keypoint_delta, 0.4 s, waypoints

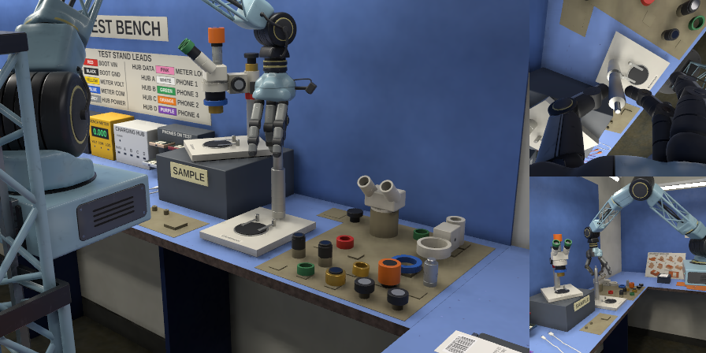R 22 376 1550, 0 100 -7, -30 -7 -95, 26, tips 0 -27 175, 30 94 176, 0 22 177, -30 95 176. Base. Camera 599, 0 29 96, 100 2 0

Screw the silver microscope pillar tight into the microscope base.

R495500496475500505545500502t500500500i500500500m500501500r500500500 B500500500
